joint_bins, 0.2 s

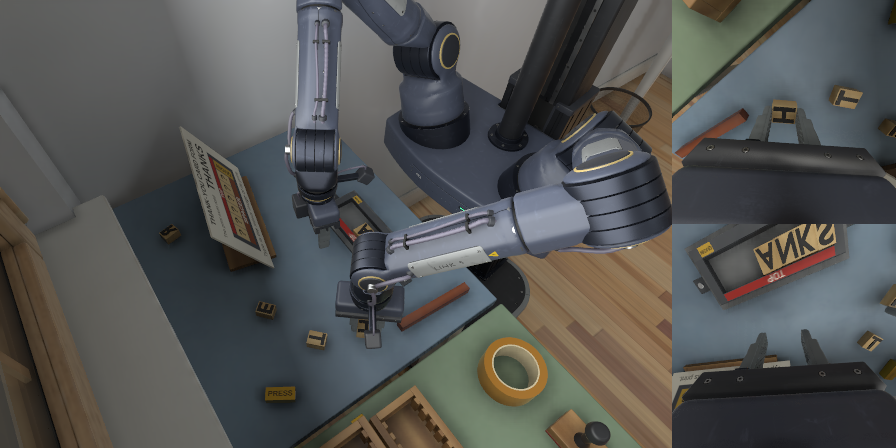R joints -5 42 15 102 -39 51 69, 455 -97 94, 0 0 -100, 40 92 0, 48. L joints 3 55 24 90 -51 55 -89, 507 94 43, 0 1 -100, 67 -75 -1, 33. Torso joints 503. Base. Camera 791 314 849, -40 -43 -81, -74 67 1

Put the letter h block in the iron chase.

142 136 142 110 121 141 58 111 123 115 132 138 134 134 144 0 128 128 128 128
